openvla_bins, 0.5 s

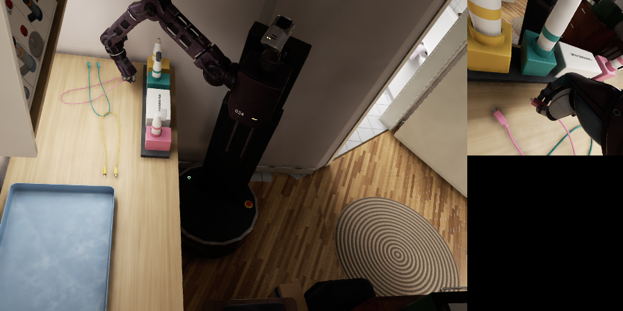R -453 -333 1709, -33 41 85, 78 63 0, 6, tips 13 31 104, 21 49 105, 6 50 105, -8 35 48, -18 35 43. Base. Camera 1290, 24 -59 -77

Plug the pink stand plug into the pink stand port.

120 152 90 119 52 74 0 128 128 128 128 128 128 128 128 128 128 128 128 128 128 128 128 128 128
